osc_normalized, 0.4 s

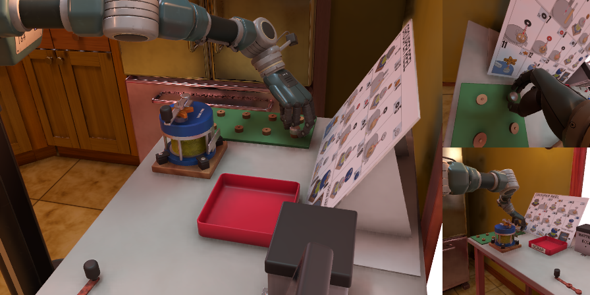R 705 -16 33, 0 0 -100, 73 -68 0, 30, tips 15 24 125, 24 69 126, 6 69 126, -10 41 66, -22 39 59. Base. Camera 640 -951 554, -10 85 -52, 99 8 -6

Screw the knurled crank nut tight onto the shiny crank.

[0.007, 0.000, -0.003, 0.000, 0.000, 0.000, 0.91, 0.001, 0.021, -0.003, 0.000, -0.046, -0.002, 0.000, -0.040, -0.003, 0.000, 0.000, 0.000, 0.000, 0.000, 0.000, 0.000, 0.000, 0.000]
